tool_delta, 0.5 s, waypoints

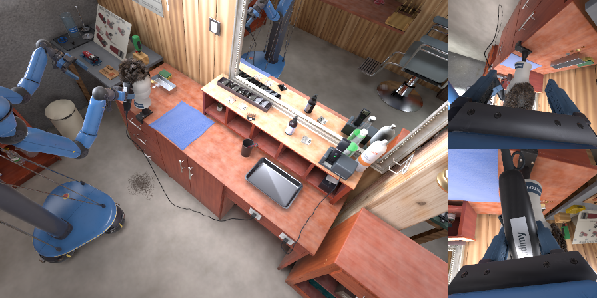R -501 1053 1071, 30 67 68, -94 8 33, 51. L -826 1049 1246, 74 64 -18, 24 0 97, 94. Base. Camera 2095, 6 83 56, 100 -7 0

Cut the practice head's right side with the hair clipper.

R480501482497507501490 L500501500 B500500500
